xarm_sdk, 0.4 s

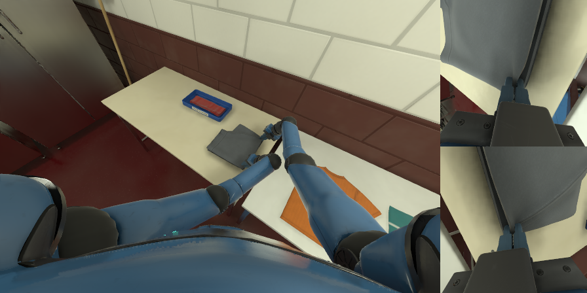R 715 -229 876, 23 37 -90, 45 77 44, 7. L 510 -109 874, 34 44 -83, -42 -72 -55, 7. Base. Camera 101 7 1647, 56 4 -83, 8 -100 0
right.set_servo_cartesian([714.7, -229.3, 876.0, 153.8, 0.6, 149.2])
right.set_gripper_position(61)
left.set_servo_cartesian([510.5, -108.6, 873.7, -146.5, -3.2, -32.7])
left.set_gripper_position(64)
base.move(0.0, 0.0, 0.0)

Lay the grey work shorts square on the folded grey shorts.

right.set_servo_cartesian([715.0, -230.4, 873.5, 153.8, 0.6, 149.2])
right.set_gripper_position(160)
left.set_servo_cartesian([509.9, -109.7, 871.5, -147.2, -3.0, -32.6])
left.set_gripper_position(163)
base.move(0.0, -0.1, 0.0)
